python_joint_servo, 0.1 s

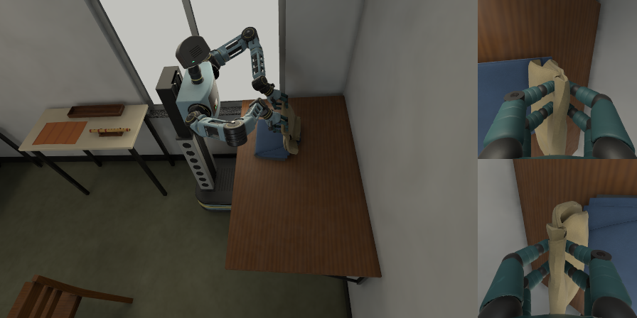R joints 115 37 -119 124 -122 67 98, 502 -107 180, 62 0 -79, -79 1 -62, 7, tips 19 -13 129, 19 10 129, -19 11 129, -19 -12 130. L joints 110 31 -114 120 -122 70 98, 504 73 179, 61 -1 -79, 79 0 61, 5, tips 18 13 130, 19 -8 128, -19 -9 128, -19 13 130. Torso joints 692. Base. Camera 487 -1120 1326, -16 57 -81, 99 9 -13
right.servo_j([2.003, 0.642, -2.085, 2.171, -2.138, 1.176, 1.710])
right.gripper.move(0.007)
right.move_thumb(0.019, -0.013, 0.129)
right.move_index(0.019, 0.010, 0.129)
right.move_middle(-0.019, 0.011, 0.129)
right.move_ring(-0.019, -0.012, 0.130)
left.servo_j([1.925, 0.545, -1.998, 2.101, -2.125, 1.226, 1.708])
left.gripper.move(0.005)
left.move_thumb(0.018, 0.013, 0.130)
left.move_index(0.019, -0.008, 0.128)
left.move_middle(-0.019, -0.009, 0.128)
left.move_ring(-0.019, 0.013, 0.130)
torso.move(0.692)
base.move(0.000, 0.000, 0.000)

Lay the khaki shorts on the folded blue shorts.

right.servo_j([1.991, 0.645, -2.093, 2.219, -2.171, 1.199, 1.759])
right.gripper.move(0.000)
right.move_thumb(0.019, 0.006, 0.119)
right.move_index(0.019, -0.017, 0.112)
right.move_middle(-0.019, -0.018, 0.111)
right.move_ring(-0.019, 0.018, 0.111)
left.servo_j([1.915, 0.550, -2.007, 2.150, -2.156, 1.247, 1.754])
left.gripper.move(0.000)
left.move_thumb(0.018, -0.007, 0.119)
left.move_index(0.019, 0.017, 0.111)
left.move_middle(-0.019, 0.017, 0.112)
left.move_ring(-0.019, -0.018, 0.111)
